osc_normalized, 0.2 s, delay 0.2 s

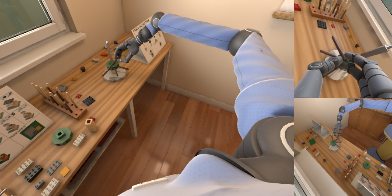R 926 -174 183, 28 71 -64, 85 13 51, 0, tips 0 -11 176, 15 13 179, -15 2 175. Base. Camera 128 -38 686, 59 -26 -76, -40 -91 0

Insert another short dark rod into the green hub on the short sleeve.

[0.109, -0.279, -0.104, 0.115, 0.226, -0.228, 1.00, 0.000, 0.000, 0.000, 0.000, 0.000, 0.000, 0.000, 0.000, 0.000, 0.000, 0.000, 0.000]
